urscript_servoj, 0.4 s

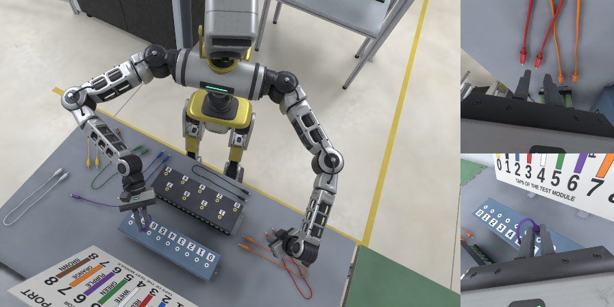R joints 73 51 -85 108 -143 41 50, 571 -138 172, 74 36 -57, 45 -90 1, 12. L joints 77 42 -93 53 110 -90 -127, 493 314 59, -30 -30 -91, 70 -71 0, 25. Torso joints 473. Base. Camera 717 92 1102, -46 0 -89, -19 98 9
servoj([1.2718, 0.8947, -1.4851, 1.8853, -2.4895, 0.7219, 0.8706]) # right
rq_move(228) # right
servoj([1.3472, 0.7381, -1.6252, 0.9182, 1.9183, -1.5648, -2.2251]) # left
rq_move(197) # left
set_torso([0.473])
set_base([0.000, 0.000, 0.0000])

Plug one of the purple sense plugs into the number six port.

servoj([1.2210, 0.8702, -1.4792, 1.8611, -2.5482, 0.7033, 0.9067]) # right
rq_move(255) # right
servoj([1.3463, 0.7373, -1.6250, 0.9168, 1.9186, -1.5647, -2.2260]) # left
set_base([0.000, 0.000, 0.0001])
